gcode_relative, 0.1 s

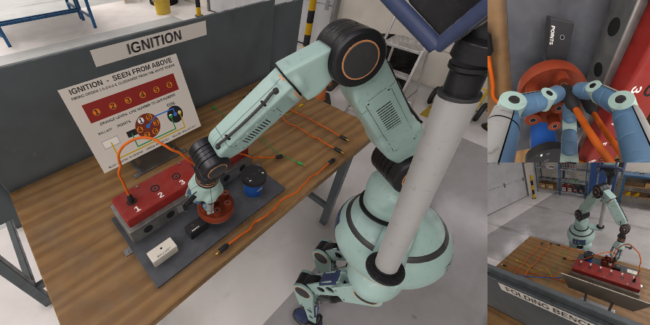R 401 335 971, 29 -11 -95, 83 -47 31, 11, tips 0 -13 145, 14 6 146, -11 7 146. Base. Camera 4 670 1621, 43 -58 -69, -80 -60 1

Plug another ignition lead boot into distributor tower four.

G91 G1 X-0.1 Y0.0 Z-3.0 A0.0 B0.0 C0.0 S0.2
M100 (index) -1.4 0.9 -0.7
